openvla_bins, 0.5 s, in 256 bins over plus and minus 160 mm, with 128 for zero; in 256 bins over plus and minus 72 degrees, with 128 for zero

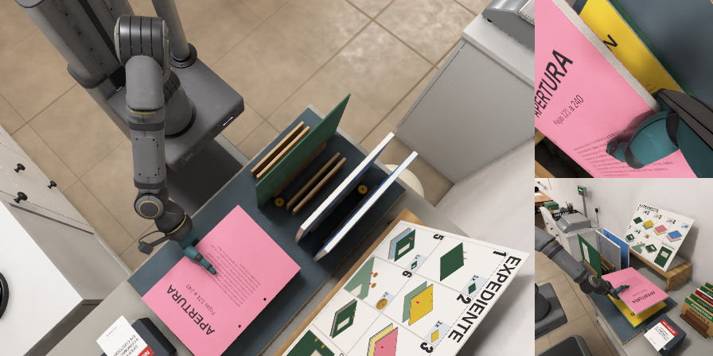R -125 213 866, 71 69 -14, -6 26 96, 7, tips 12 27 104, 20 47 105, 4 47 105. Base. Camera 1833, 0 -30 -95

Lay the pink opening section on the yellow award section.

128 132 140 128 131 128 0 128 128 128 128 128 128 128 128 128 128 128 128
